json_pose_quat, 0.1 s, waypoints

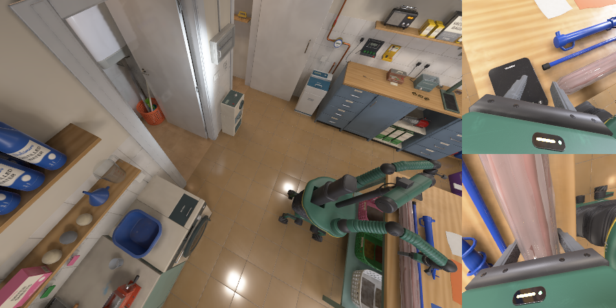R 509 -210 899, 1 12 -99, -100 -2 -1, 82. L 537 378 1011, 44 -30 -85, -57 -82 0, 59. Base. Camera -776 -739 2335, -21 43 -88, 89 46 1
{"right": {"position": [0.509, -0.210, 0.899], "rotation": [0.046, -0.713, 0.699, 0.041], "gripper": 0.082}, "left": {"position": [0.537, 0.378, 1.011], "rotation": [0.081, 0.916, -0.290, 0.264], "gripper": 0.059}, "base": [0.000, 0.000, 0.000]}

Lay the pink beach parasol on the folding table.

{"right": {"position": [0.508, -0.211, 0.895], "rotation": [0.042, -0.713, 0.699, 0.042], "gripper": 0.072}, "left": {"position": [0.537, 0.378, 1.010], "rotation": [0.079, 0.919, -0.284, 0.261]}, "base": [0.001, 0.000, 0.000]}
